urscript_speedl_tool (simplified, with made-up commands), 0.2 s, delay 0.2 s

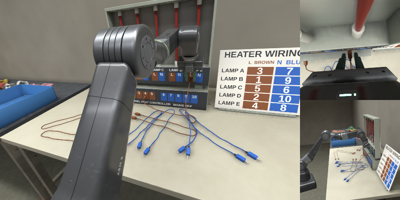R 184 252 704, 14 91 39, 94 0 -35, 26. Base. Camera 430, -4 45 89, 100 9 0

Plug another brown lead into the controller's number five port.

speedl(in_tool([-0.029, -0.001, -0.046, 0.02, -0.01, -0.03]), a=5)
rq_move(193)
set_base([0.000, 0.000, 0.00])
